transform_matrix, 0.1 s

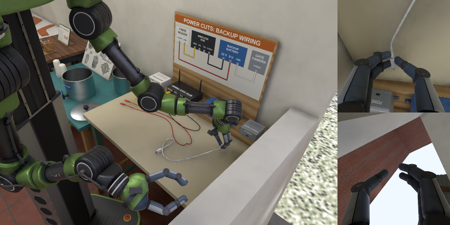R 531 -202 324, 93 35 -8, -26 81 53, 22, tips 0 -20 146, 12 19 147, -12 19 147. L 628 299 46, 18 -2 -98, -76 63 -15, 4, tips 0 9 145, 12 -14 146, -12 -11 147. Base. Camera 593 -575 865, -20 77 -61, 96 27 2
right matrix: -0.248 -0.265 0.932 0.531 0.471 0.808 0.355 -0.202 -0.847 0.527 -0.075 0.324; gripper: 0.022; thumb: 0.000 -0.020 0.146; index: 0.012 0.019 0.147; middle: -0.012 0.019 0.147
left matrix: -0.621 -0.763 0.177 0.628 -0.778 0.628 -0.019 0.299 -0.097 -0.150 -0.984 0.046; gripper: 0.004; thumb: 0.000 0.009 0.145; index: 0.012 -0.014 0.146; middle: -0.012 -0.011 0.147
base: 0.000 0.000 0.000

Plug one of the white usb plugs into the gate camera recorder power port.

right matrix: -0.247 -0.265 0.932 0.531 0.470 0.808 0.354 -0.202 -0.847 0.526 -0.075 0.324; thumb: 0.000 -0.021 0.146; index: 0.012 0.018 0.146; middle: -0.012 0.018 0.147
left matrix: -0.690 -0.639 0.341 0.661 -0.719 0.659 -0.221 0.304 -0.084 -0.398 -0.914 0.080; gripper: 0.000; thumb: 0.000 -0.002 0.141; index: 0.012 -0.007 0.144; middle: -0.012 -0.001 0.143
